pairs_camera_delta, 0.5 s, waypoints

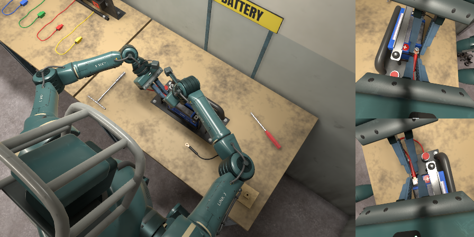R -29 -83 1087, -31 10 95, 63 -72 28, 16. L -58 -102 1104, 58 66 47, -61 74 -29, 9. Base. Camera 1861, -4 -39 -92

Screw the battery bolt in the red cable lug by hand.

R: position x=-1 y=-1 z=-1 rotation rx=-0.4 ry=-8.0 rz=-18.9 grip=-8 | L: position x=+0 y=+1 z=+0 rotation rx=-0.1 ry=+0.2 rz=-0.5 grip=-8 | base forward=+0 left=+0 turn_left=+0.0
